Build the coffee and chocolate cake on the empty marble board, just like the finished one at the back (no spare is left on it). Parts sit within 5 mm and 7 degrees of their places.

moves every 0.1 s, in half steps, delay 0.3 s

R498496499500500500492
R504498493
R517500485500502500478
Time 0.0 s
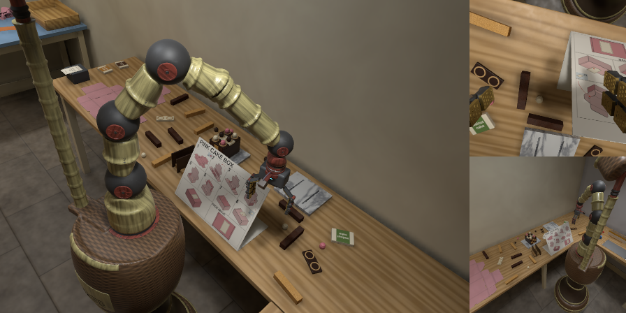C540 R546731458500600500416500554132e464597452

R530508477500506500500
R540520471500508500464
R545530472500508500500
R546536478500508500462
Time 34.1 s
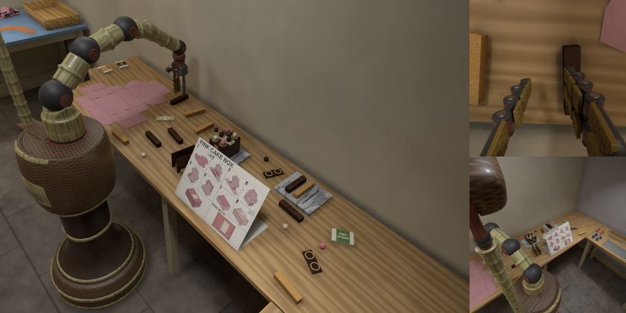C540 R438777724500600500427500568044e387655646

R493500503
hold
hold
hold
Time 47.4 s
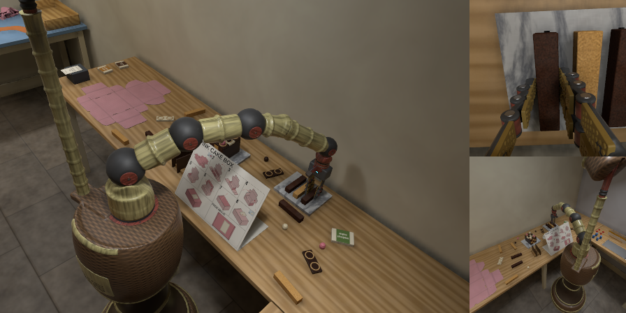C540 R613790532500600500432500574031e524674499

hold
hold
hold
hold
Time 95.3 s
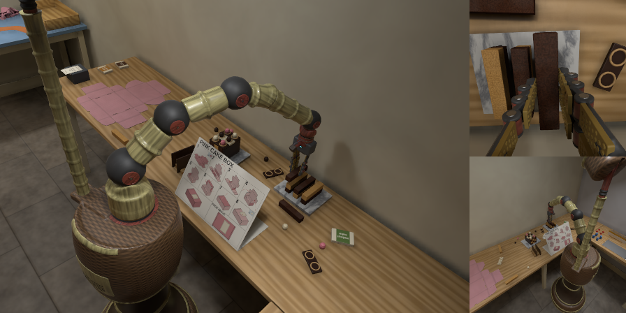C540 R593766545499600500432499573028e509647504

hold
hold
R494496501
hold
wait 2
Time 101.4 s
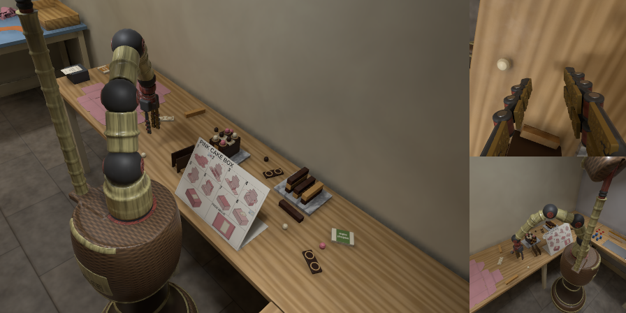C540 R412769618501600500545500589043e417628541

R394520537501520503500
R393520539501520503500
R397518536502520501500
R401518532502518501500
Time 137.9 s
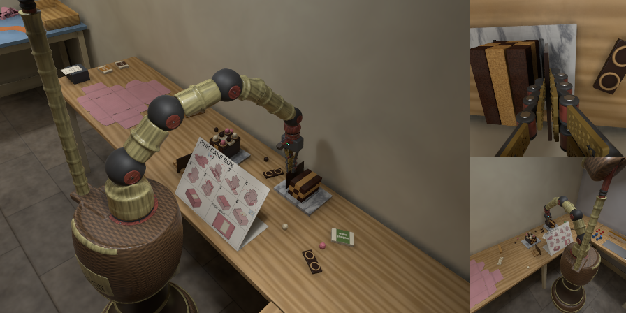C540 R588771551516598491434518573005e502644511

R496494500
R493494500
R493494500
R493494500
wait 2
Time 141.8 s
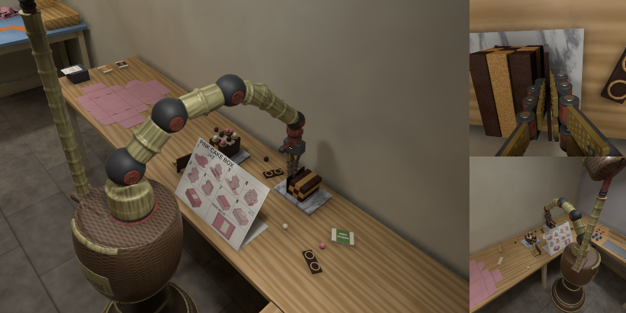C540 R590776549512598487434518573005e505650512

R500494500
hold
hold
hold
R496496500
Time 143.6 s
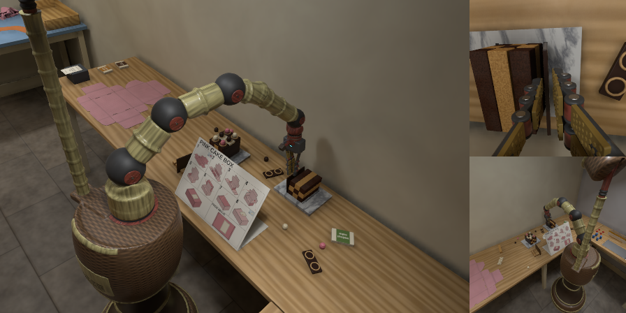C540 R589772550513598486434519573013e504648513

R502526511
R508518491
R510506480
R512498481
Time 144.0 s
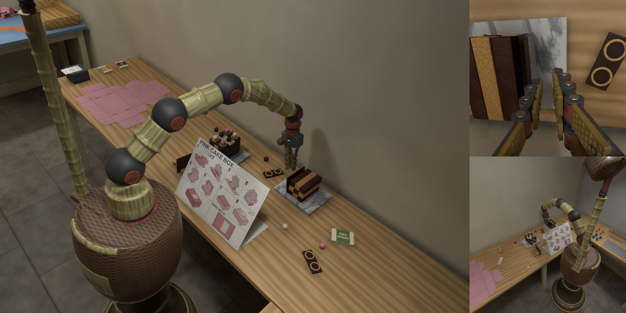C540 R588773558512598486434519573013e504652517

R511494486
R507496488
R505496492
R503496492
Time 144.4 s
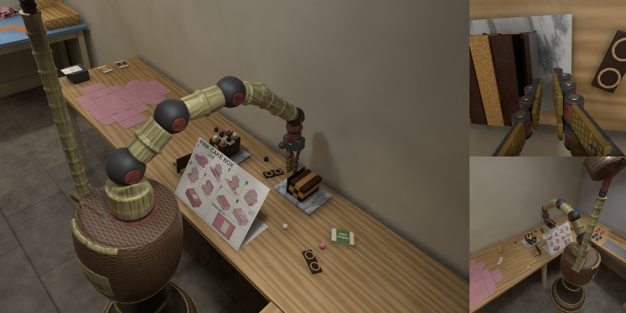C540 R591776556512598486434519573013e506654516

R502496494
hold
hold
R494496501
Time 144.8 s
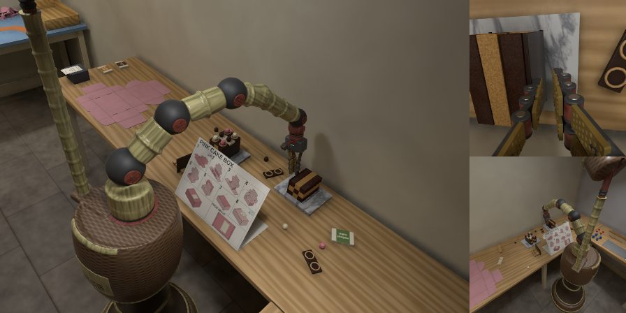C540 R593776554512598486434519573013e507654515

R493496503
R493496503
R493496503
R492496505
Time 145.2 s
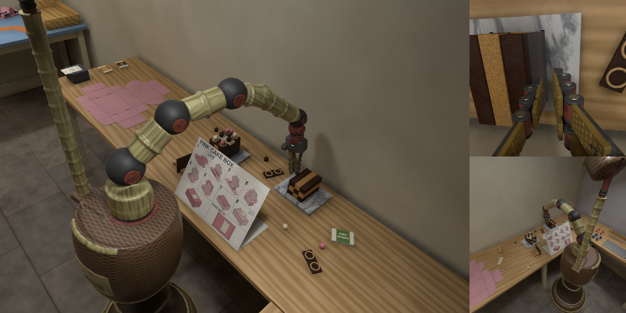C540 R593776554512598486434519573013e507654515

R491496506
R491494506
R489492507
R489490507
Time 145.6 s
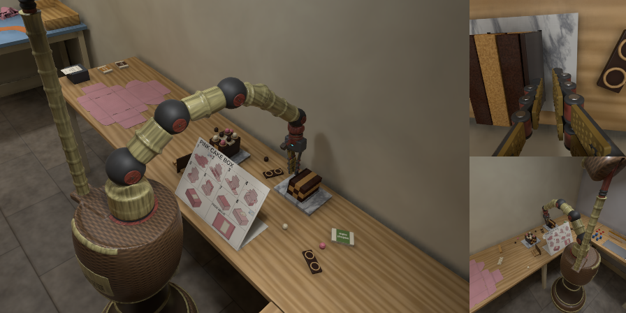C540 R592776555513598486434519573013e506654516

hold
R494494501
hold
hold
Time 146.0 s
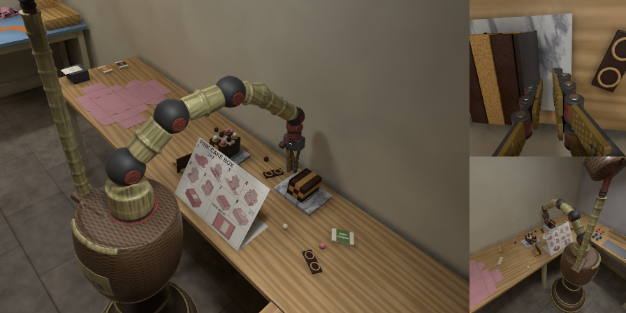C540 R590775557513598486434519573013e505653516

hold
hold
R497496498
hold
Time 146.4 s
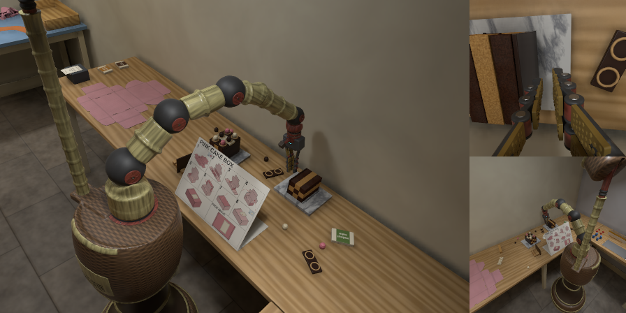C540 R590775557513598486434519573013e505653516

hold
R492472505
R483450515
R462442542503500499500
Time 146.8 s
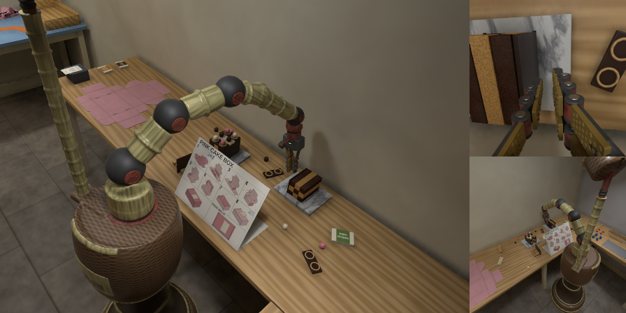C540 R590775557513598486434519573013e505653516

R436456564503502502503
R419468579
R415472581501502503500
R412476575502502504500
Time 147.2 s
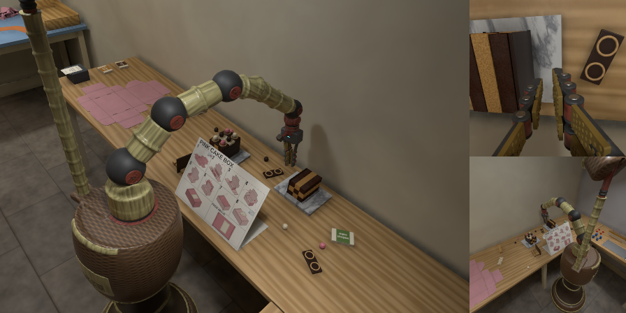C540 R585768562513598487434518573013e502648517

R410474571
R407472564503502502500
R402474561505502503503
R398472556505504503500
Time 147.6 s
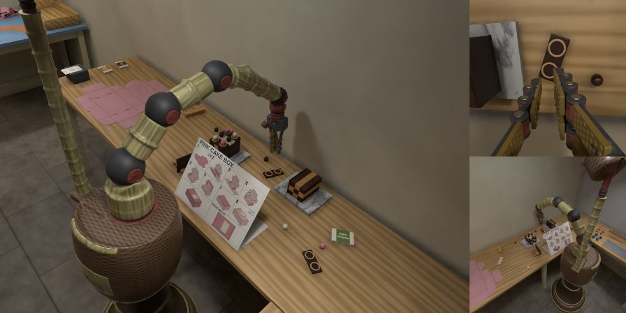C540 R571763576511599488435516574016e493643524

R395474550504504505500
R393474541
R390478532504502505503
R386484523504502505500
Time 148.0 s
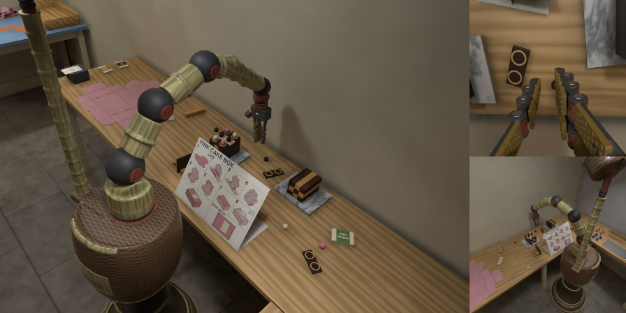C540 R549758591509599491436513576019e483637528

R385488513504504505500
R385494503504504505500
R384496493
R386498482504502505500
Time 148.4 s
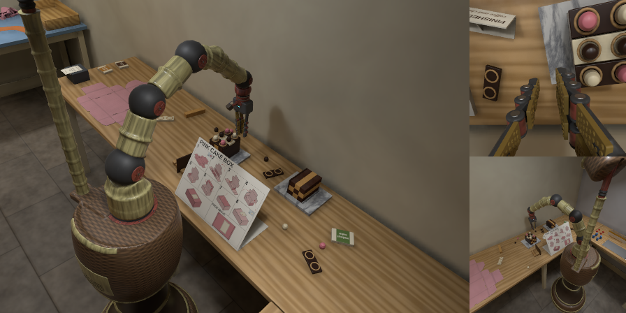C540 R527755597507599493437510577022e471630529

R387498473504502505504
R390498464504502505500
R392500458502502504500
R395506450502504504500
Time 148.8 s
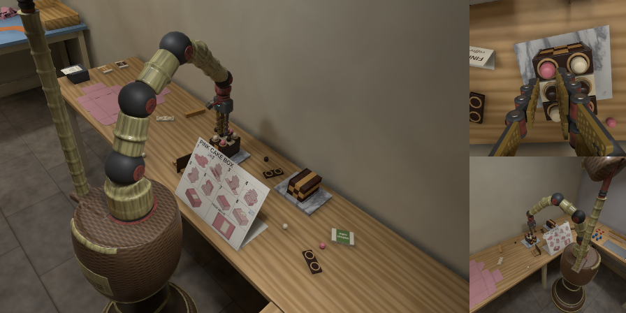C540 R503754596505600495438507578022e460622527

R398514447502504504500
R403518441504502505500
R405520437
R410518433502502504500
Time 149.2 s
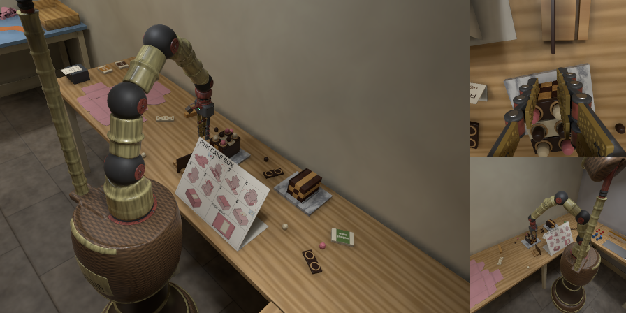C540 R481756588504600497440504580026e449615520

R417518433501502506500
R435514445
R455510459501502503500
R478504479
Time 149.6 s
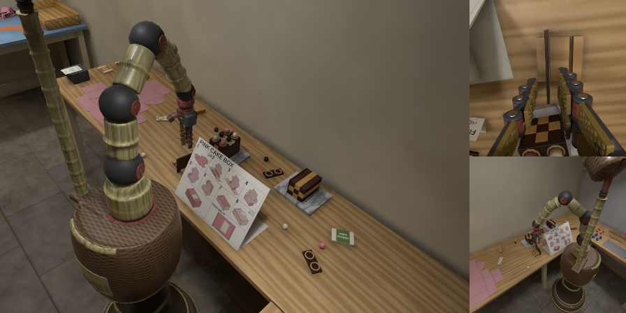C540 R462760576502600500441502580026e440610514

hold
hold
hold
hold
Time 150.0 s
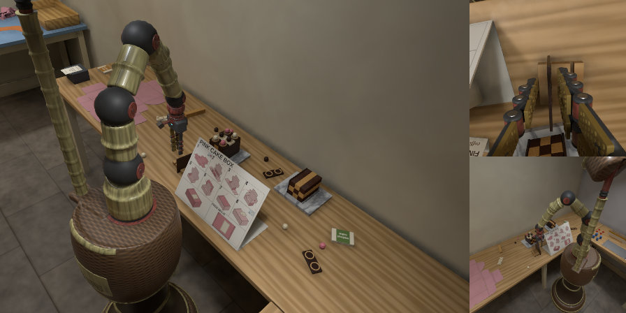C540 R454763569501600500441500581026e436609510

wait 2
R502496497
hold
R502498497
hold
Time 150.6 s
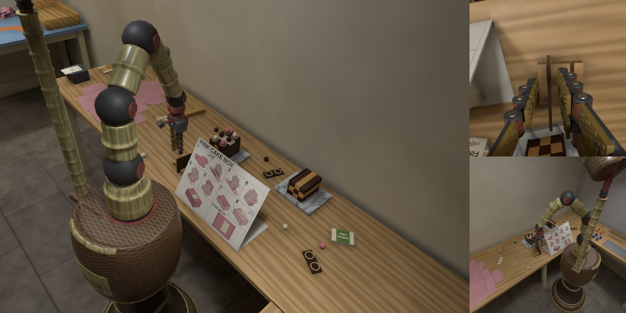C540 R454763569500600500441500581026e436608510

hold
hold
R515510507
R527528517
R533548523
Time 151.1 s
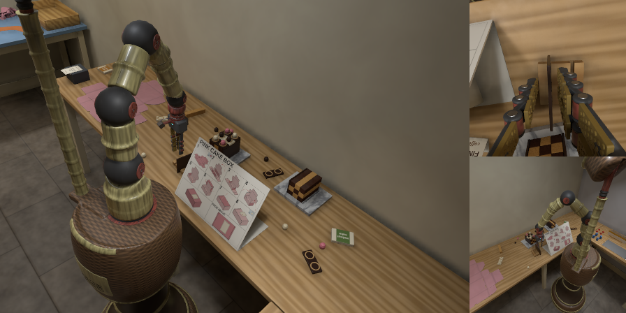C540 R454763569500600500441500581026e436609510

R528556520
R515548510
R504534500
R499516494
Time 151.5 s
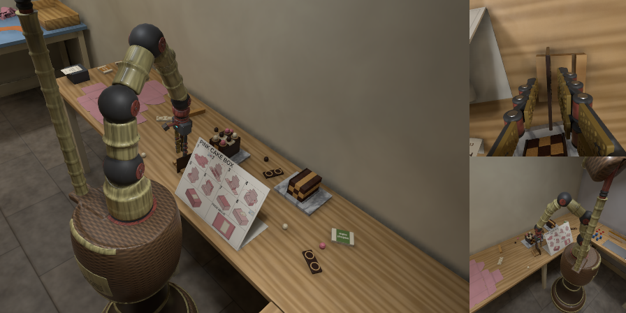C540 R459770573500600499441500581026e440613516

R499504494
hold
R501498498502500501474
hold
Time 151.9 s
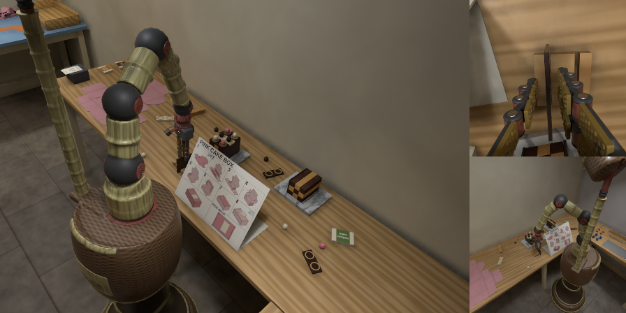C540 R460777574500600500441501581026e442618521

hold
hold
hold
hold
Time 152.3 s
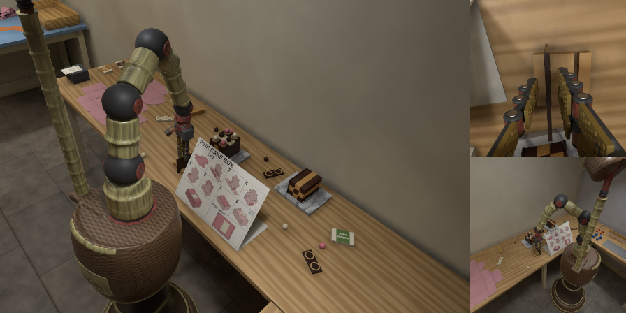C540 R460777574500600500441500581025e442618521

hold
hold
hold
hold
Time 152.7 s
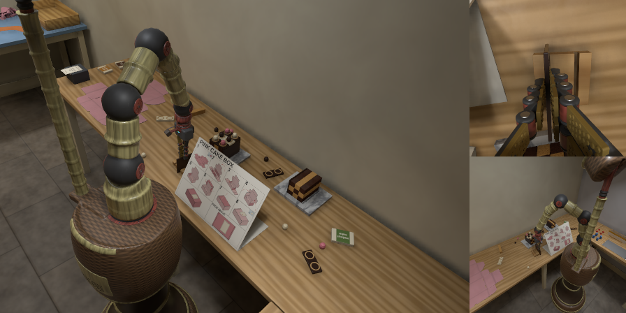C540 R460777574500600500441500581006e442618521

R501470498
R503440499
R514408504
R526396504
R542390512
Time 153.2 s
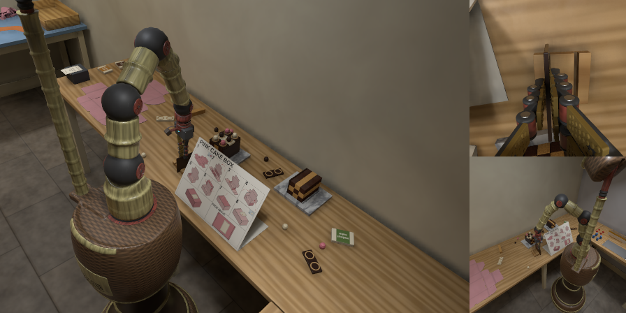C540 R460774574500600500441500581005e442617520

R550392518
R561398520500500500500
R569406522502498501500
R585430523
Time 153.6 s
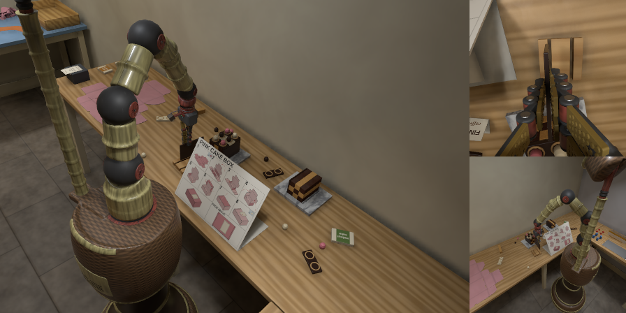C540 R466754575500600501441499581005e440608510

R601456524502498501500
R611482523503498499500
R616492522504498500500
R616498515
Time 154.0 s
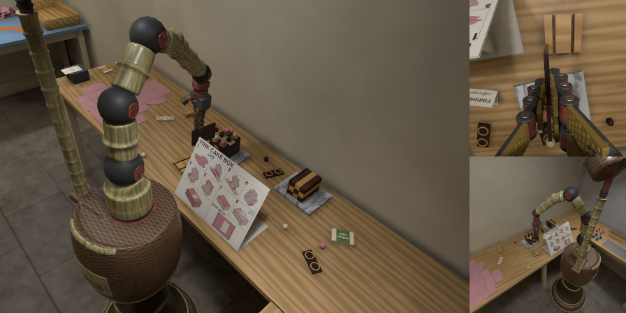C540 R481737580499600501441498580005e443603505

R618496508504498500500
R617498503506498499500
R615500497506498499500
R617502491506498499500
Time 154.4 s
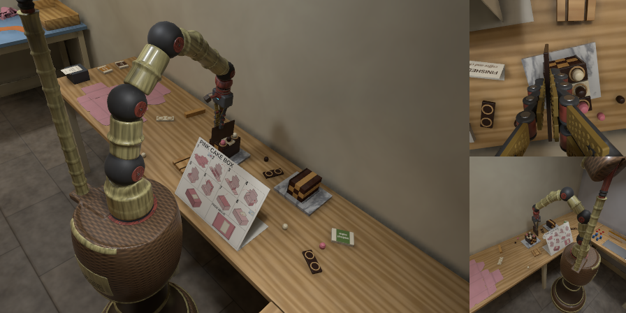C540 R504736585497600503440496580005e455608510

R617506487
R617508480504498500500
R613508475
R611506466504498500500
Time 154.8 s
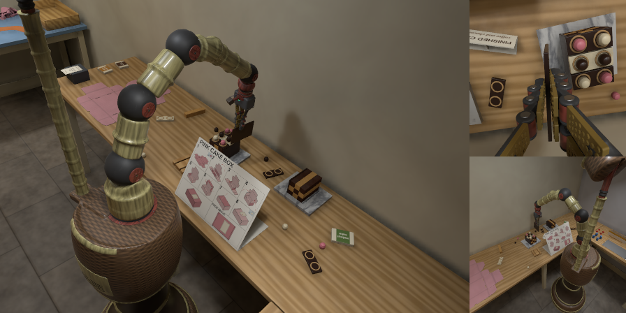C540 R525737585496600506439493579005e467614512

R608506460504498498500
R605506453506498499500
R601508448504498500500
R599506442504498500500
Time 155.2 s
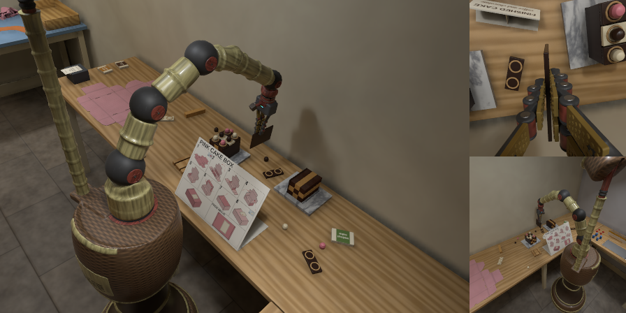C540 R548739580495600508438490578005e481622513

R595508437503498499500
R591506432503498499500
R588506428503498499500
R584506423503498499500
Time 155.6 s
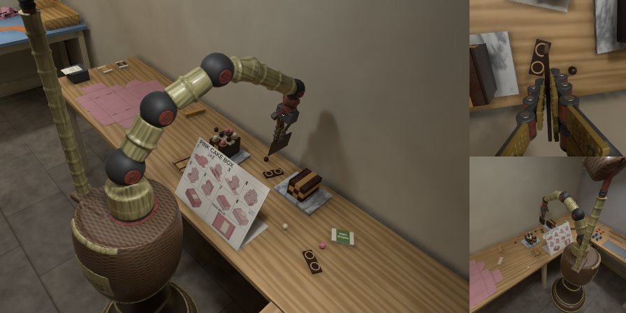C540 R573741568493599511436487576005e494630509

R580506418503498499500
R576506413503498499500
R573506411503498499500
R570506409503498499500
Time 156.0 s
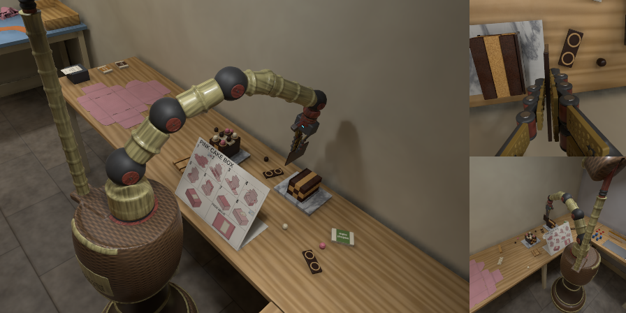C540 R591743553492599513435485575005e505638503

R565510409503498499500
R556530415503498499500
R544554426503500499500
R529580447
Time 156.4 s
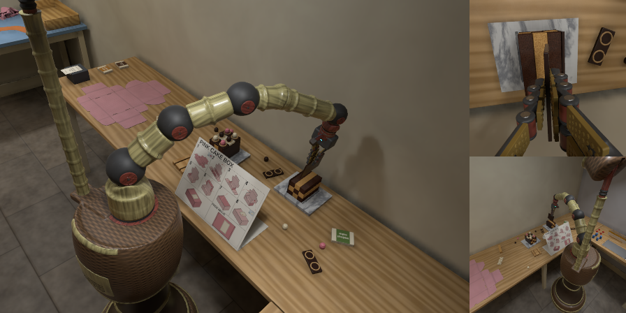C540 R606745535492598515434483573005e514646494

R513592468501500498500
R495586492
R487564506
R486534510
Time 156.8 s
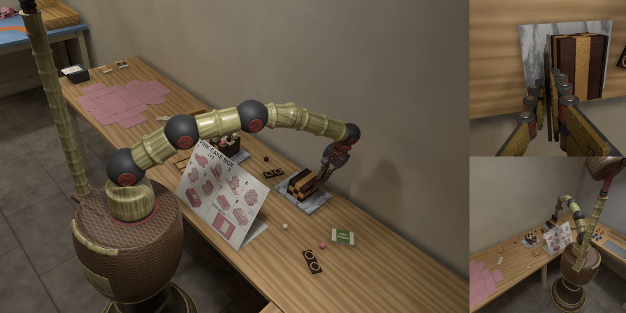C540 R615758521491598517434481573005e522657487

R490514505
hold
hold
hold
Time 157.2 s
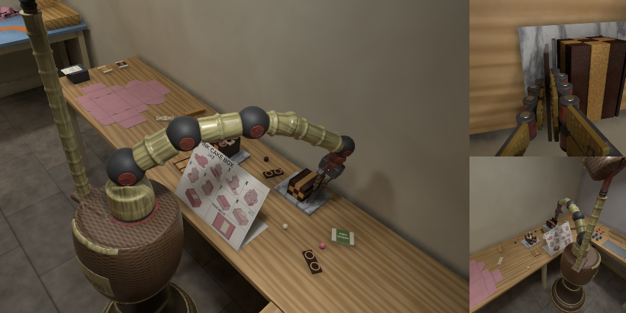C540 R614771522492598517434482573005e524664487

hold
hold
hold
hold
R493494500
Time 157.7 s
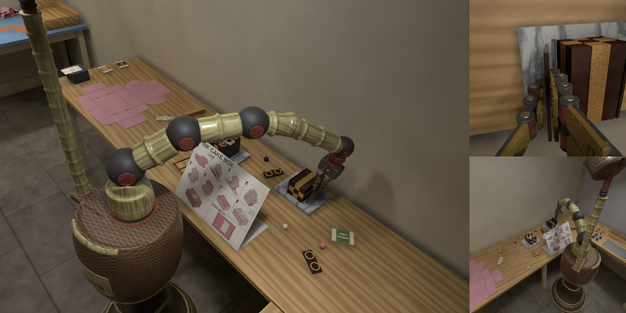C540 R614771522492598517434482573005e524664487

R492494502
hold
hold
hold
hold
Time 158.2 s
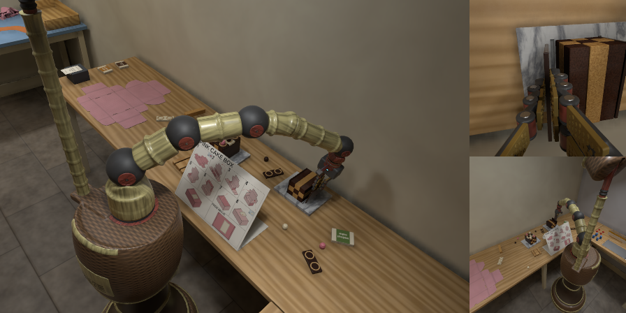C540 R614771523492598517434482573005e524663487

R494496501
R493498503
R490500505
R490500505
R490500505
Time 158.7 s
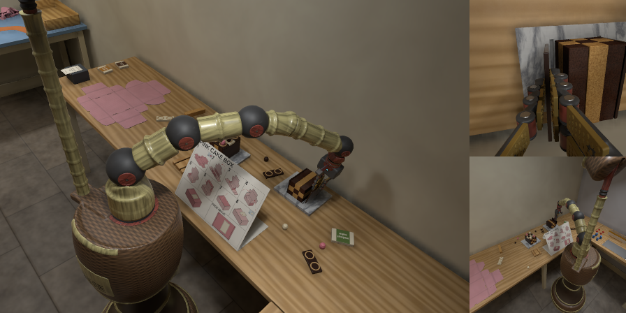C540 R613771523492598517434482573005e524663487

R492498505
R492500505
R492502505
R492504502
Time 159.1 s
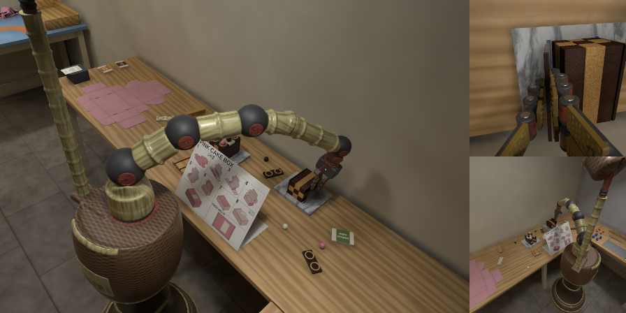C540 R612772524492598517434482573005e523663488

R494502501
R496500500
R497498498
R498498496
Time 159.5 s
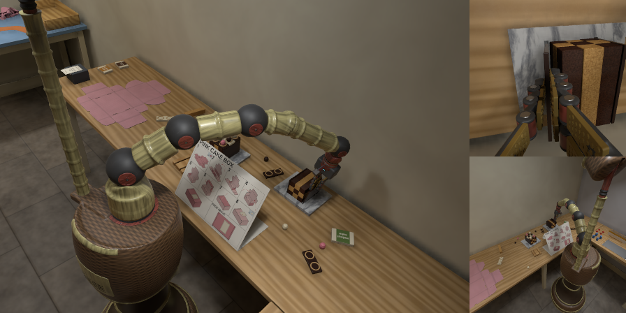C540 R611774525492598517434482573005e523663489

hold
R498498499
R498498499
R495498497
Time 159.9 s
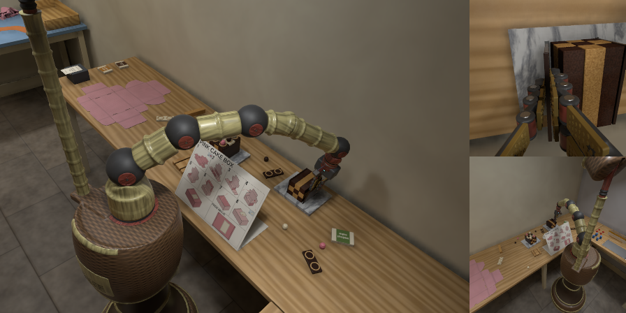C540 R611774525492598517434482573005e523663489

R490498496
R489496495
R489496495
R492496497499498502500
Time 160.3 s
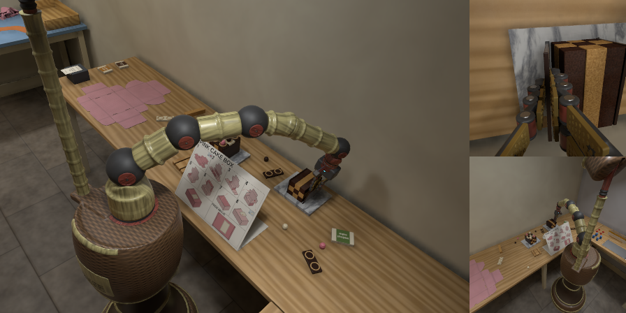C540 R611775524492598517434482573005e524664488

R497498501495498504500
R498500503494498506500
R500500504494498506500
R498500503
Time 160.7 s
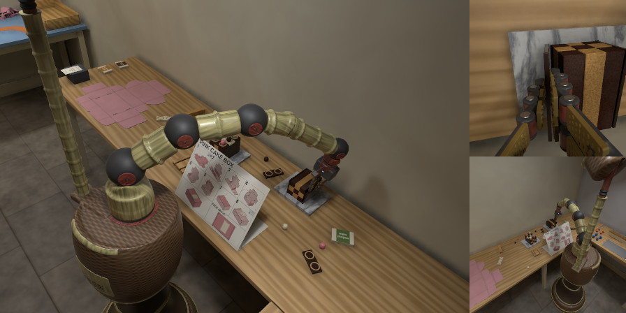C540 R610775524492598517433482572005e523662488

R499498502499500502500
R499496502
hold
hold
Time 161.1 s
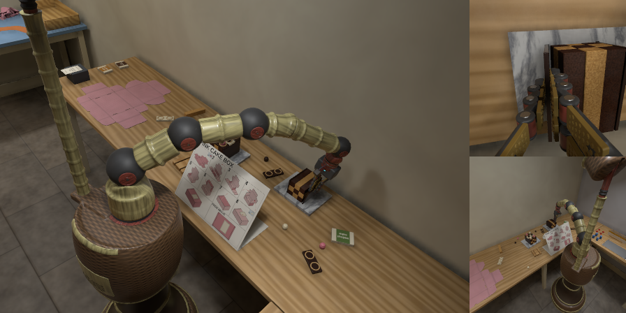C540 R611776525488598513433482572005e525667490

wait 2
R498494496
R498494496500500500510
R499494497500500500507
hold
